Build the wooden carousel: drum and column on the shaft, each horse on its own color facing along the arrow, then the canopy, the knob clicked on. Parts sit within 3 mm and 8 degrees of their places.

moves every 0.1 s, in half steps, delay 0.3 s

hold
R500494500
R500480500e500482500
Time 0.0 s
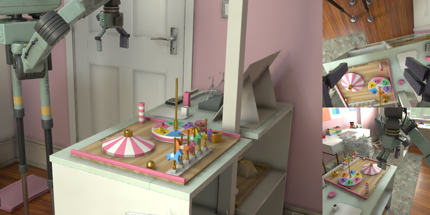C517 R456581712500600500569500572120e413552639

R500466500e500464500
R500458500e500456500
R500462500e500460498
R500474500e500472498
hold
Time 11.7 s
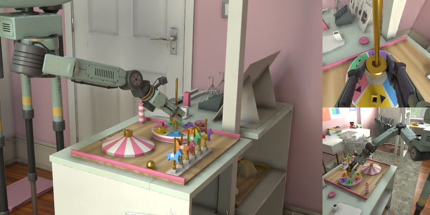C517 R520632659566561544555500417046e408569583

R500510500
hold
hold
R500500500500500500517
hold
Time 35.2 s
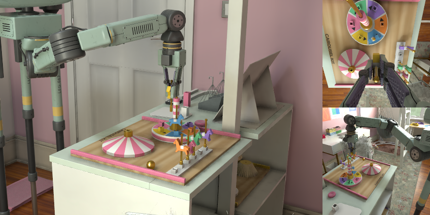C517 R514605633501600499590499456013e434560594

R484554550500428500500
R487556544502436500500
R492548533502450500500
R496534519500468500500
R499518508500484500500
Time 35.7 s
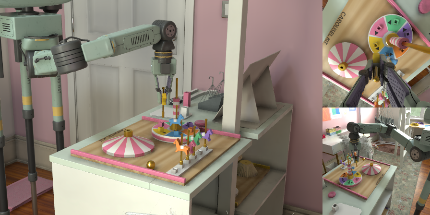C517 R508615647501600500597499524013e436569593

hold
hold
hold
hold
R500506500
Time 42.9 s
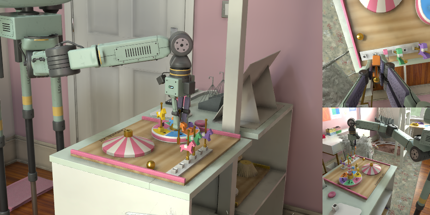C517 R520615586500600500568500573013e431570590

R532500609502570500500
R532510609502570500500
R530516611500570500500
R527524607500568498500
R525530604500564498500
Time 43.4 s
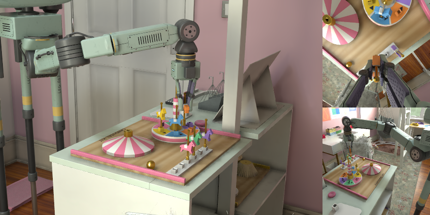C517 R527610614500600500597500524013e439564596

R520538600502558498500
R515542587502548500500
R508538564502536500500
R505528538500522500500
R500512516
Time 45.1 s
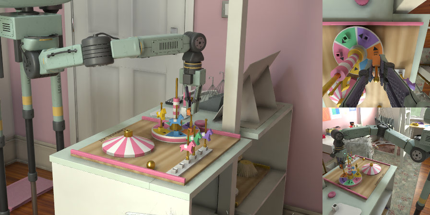C517 R535625652500600499586499449013e455566608

R500516500
hold
hold
hold
R500500500500500500517
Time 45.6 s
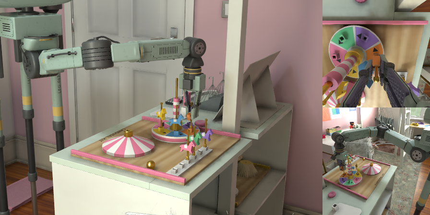C517 R535630652501600500586499449013e456569607

hold
R500498500
R500496500
R500486500
R500470500
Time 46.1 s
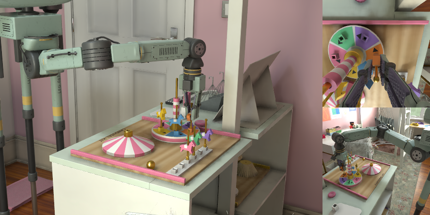C517 R535630652501600500586499449020e455569607

R500446500
R500430500500500500495
R500434498500498500500
R499450494500492500500
R499452476500476500500
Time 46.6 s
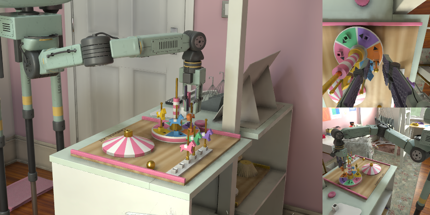C517 R535621651501600500586499449030e455566608

R499446456500460500500
R500448434500444500500
R500456417500432500500
R499474409498426500500
R497490412498428500500
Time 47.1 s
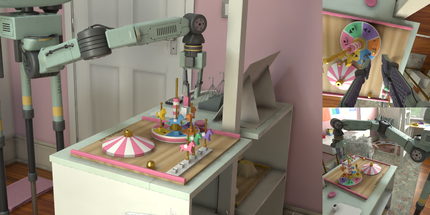C517 R534606645501600500595499469025e453560608

R497504412498426502500
R499516411500426502500
R500530415500426500500
R498540416498426500500
R499550424498432500500
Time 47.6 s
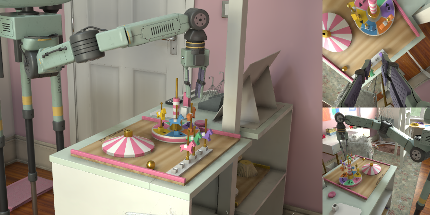C517 R534602621500600500594500535025e448561603

R500554434500440500500
R500548450500456498500
R499532474498474498500
R499516490498488500500
hold
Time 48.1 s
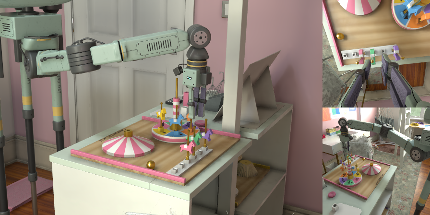C517 R534614601499600501557499582025e446569599

hold
hold
R500510500
R500524500
R500544500
R500558502
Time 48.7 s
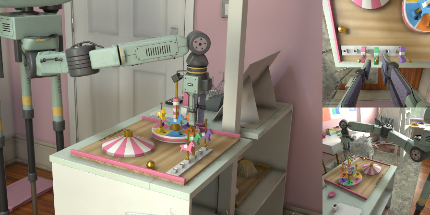C517 R534618599500600500551500586025e445572598

R500558502
R500546500
R500532500
R500522500500500500475
R500512500
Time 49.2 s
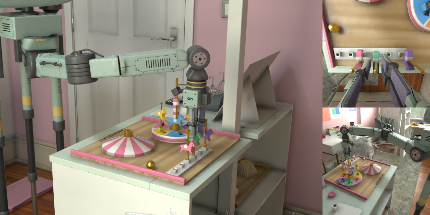C517 R534630599500600500551500586025e444577596

R500504500
hold
hold
R500484500
R500468500
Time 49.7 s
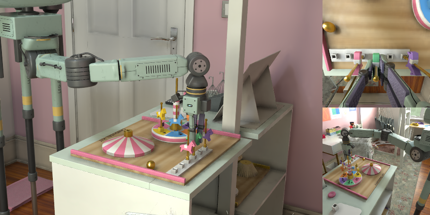C517 R534634599500600500551500586014e444580596

R500458502
R501454506500502500500
R505454522500514500500
R507456541500530500500
R510450565500548500500
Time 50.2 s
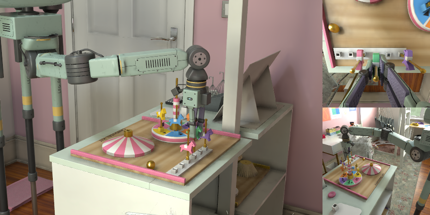C517 R534628599500600500551500586013e444577596

R512444583500560500500
R511440591500570502500
R510440594500576502500
R508444594500578500500
R503450590502578500500
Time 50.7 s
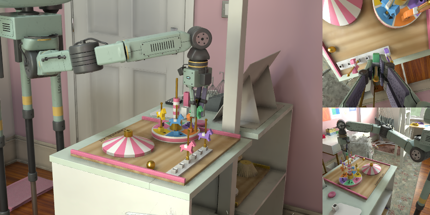C517 R536614615500600500580500561013e447570600

R501456589502578500500
R499458591502580500500
R495466589500578500500
R491472592500578500500
R483480595502580500500
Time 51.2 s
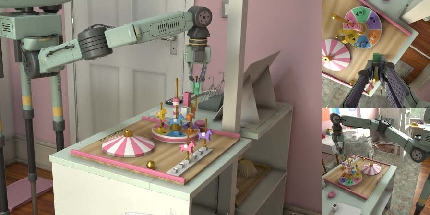C517 R537600639500600500600500493013e454560609

R477492592502578500500
R470514584502574500500
R465534575502570500500e503496506
R461562557502570502500e504526487
R461582541502572502500e502536480
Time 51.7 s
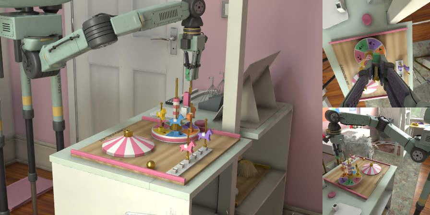C517 R533595664501600500571500430013e457552617

R464592523500568500500e495530476
R469592512500560500500
R480570504500544500500
R490548499502528500500
R498520498502512500500
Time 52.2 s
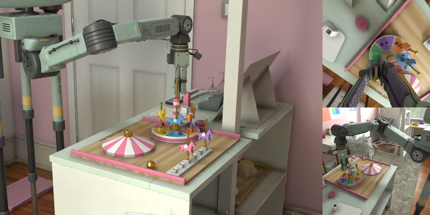C517 R523614676501600500516500401013e457556614

R500506500500504500500
R500500500
hold
hold
R500504500
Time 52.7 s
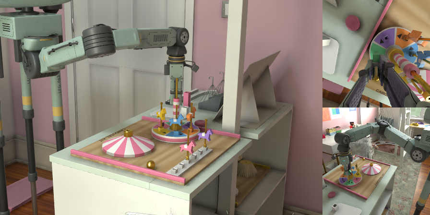C517 R521623676501600501498501400013e456559612

R500510500
R500514500
R500516500
R500518500
R500520500
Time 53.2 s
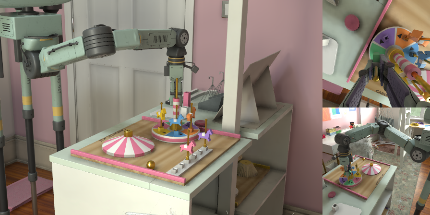C517 R521625676501600500498500400013e456559612

R500518500
R500516500
R500510500
hold
hold
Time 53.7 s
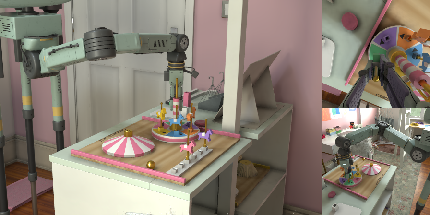C517 R521629676501600500498500400013e457561611

R500500500500500500517
hold
hold
R500496500
R500484500
R500470500
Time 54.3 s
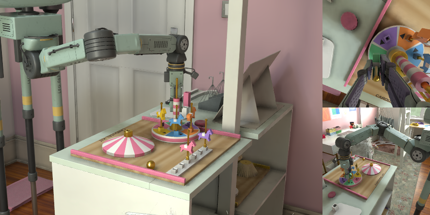C517 R521630676501600500498500400021e457562611

R500448500
R500430500500500500495
R502432502e499486506
R508444501e509508505
R530448496500502500500e518506516
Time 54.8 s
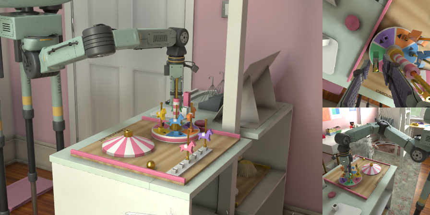C517 R521621676501600500498500400030e456559612

R549450490500508500500
R559454475498512500500
R559462454500516500500
R554472431500520500500
R546482412500522500500
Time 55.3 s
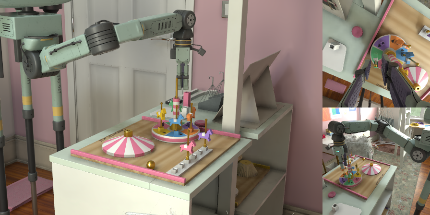C517 R528606674501600500494501400025e458557615

R534494403498524500500
R526506400498524500500
R518516397498524500500
R514524398500524500500
R510532402500524500500
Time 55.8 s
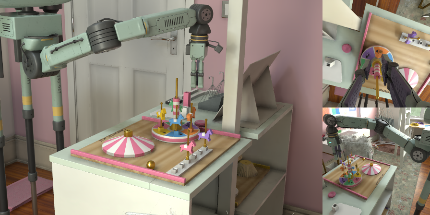C517 R541601653500600500475500403025e460556618

R509540406500522500500
R507548412498520498500
R505552425498516498500
R504542453500510500500e495514491
R503530475
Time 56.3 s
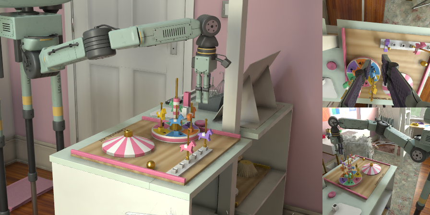C517 R544609627500600500455500411025e457560612

R501514494
R500506498
hold
hold
R500514500
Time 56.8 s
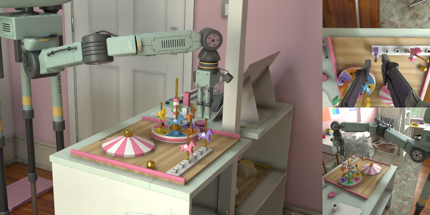C517 R545617618500600500450500414025e455564609

R500532500
R500554500
R502566500
R500566500
R500558500
R500542500
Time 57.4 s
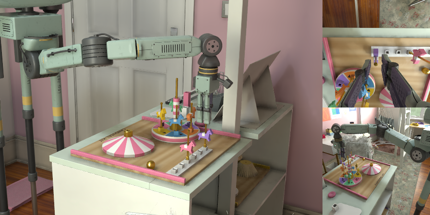C517 R545624618500600500450500414025e455567608

R500526500500500498475
R500514500
R500506500
hold
hold
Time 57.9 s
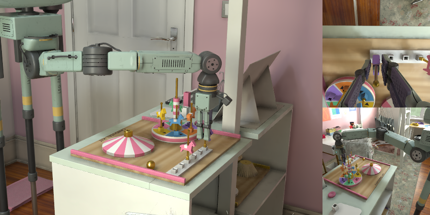C517 R545637618500600500450500414024e455573606

R500486500
R500468500
R498450500500494500500
R496438502500484502500
R491428511500464500500
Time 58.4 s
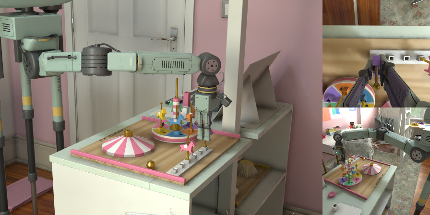C517 R545637618500600500450500414013e455573606

R487424524500444500500
R489430540498432500500
R494436553498424500500
R497450561500424502500
R500458563500422502500
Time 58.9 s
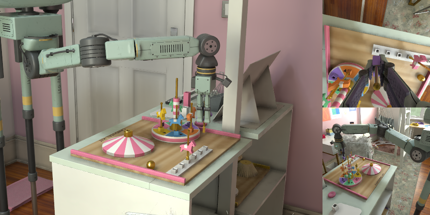C517 R543620620501600500473500404013e454566607

R500466566500422500500
R500472568500422500500
R500480568500424500500
R501486570500424500500
R497492571500422500500
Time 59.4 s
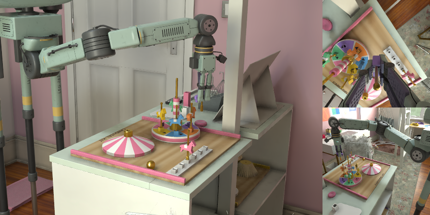C517 R542607636501600499542499409013e456560611

R494500569500424500500
R488512570502424500500
R484526566502424500500
R477544555502424500500
R475560539500424500500
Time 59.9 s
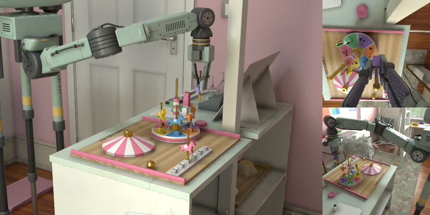C517 R542603655501600499591499458013e461560617

R478574521500428500500
R483576510502434500500
R490562503502452500500
R496544500500472500500
R498522500
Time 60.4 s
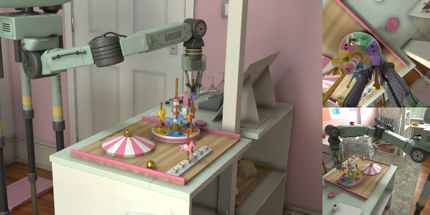C517 R536616667501600500596499526013e462568615

R500506500500498500500
R500500500
hold
hold
R500504500
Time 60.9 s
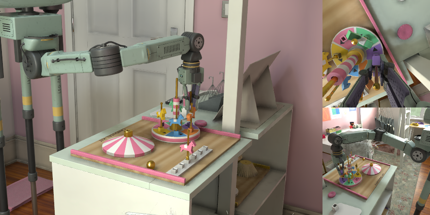C517 R535627668501600501587498549013e462574613

R500510500
R500514500
R500514500
R500518500
R500520500
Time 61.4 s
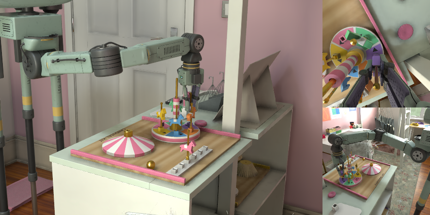C517 R535628668501600501587498549013e462574613

R500520500
R500518500
R500510500
hold
hold
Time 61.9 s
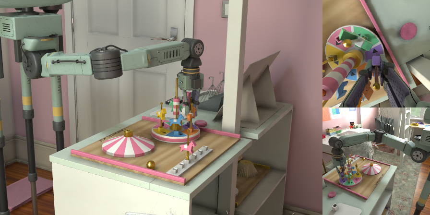C517 R535633668501600501587498549013e462576612

R500500500500500500517
hold
R500498500
R500496500
R500484500
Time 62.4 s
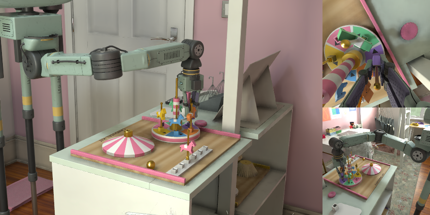C517 R535633668501600501587498549017e462577612

R500470500
R500446500
R500424500
R500426500
R502440498500500500495
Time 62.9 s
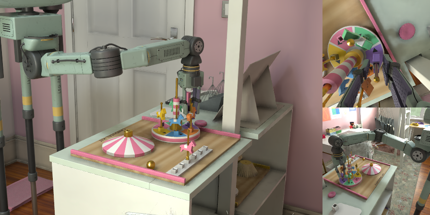C517 R535629668501600501587498549030e462575612

R504462487500498502500
R509474473498496500500
R512478448500490500500
R517472423500486500500
R515470406500482500500
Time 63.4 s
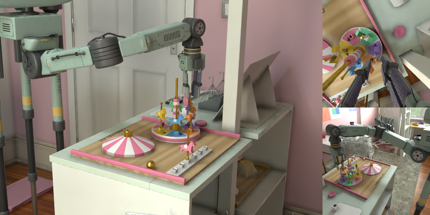C517 R535613666501600501587499549025e462567614

R508470400498480500500
R497474398498478500500
R487482399498478500500
R477498398498478500500
R469510399498476500500
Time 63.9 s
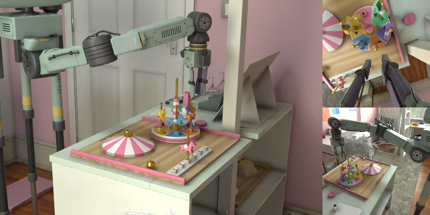C517 R538606644501600501578499562025e457565610

R470522401500476500500
R474528400500478502500e456502467
R478532400498480502500e463500474
R482532405498480500500e473508479
R488534407500482500500
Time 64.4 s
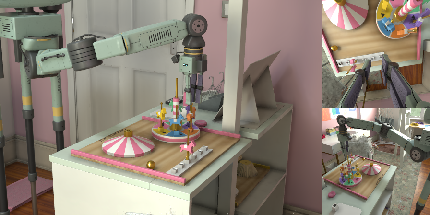C517 R532607617500600501563499577025e446567600

R491532414500486500500
R496526438
R498516464
R500508484
R499504494498500500500
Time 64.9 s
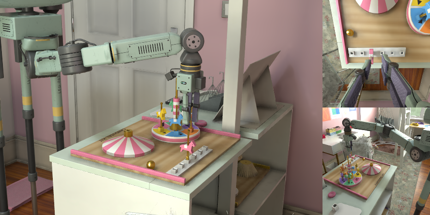C517 R528616593500600501551500586025e440570595

hold
R500500500
R500502500
R500514500
R500530500
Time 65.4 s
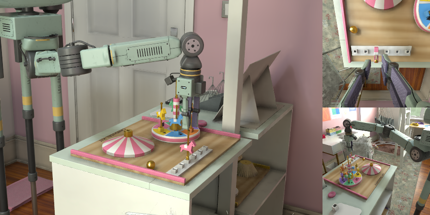C517 R528618589500600500550500586025e439571594

R500552500
R500566502
R500568502
R502556500
R500540500
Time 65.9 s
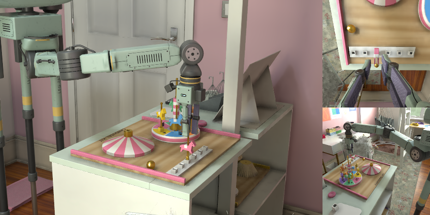C517 R528626589500600500551500586025e439574594

R500526500500500500475
R500514500
R500506500
hold
hold
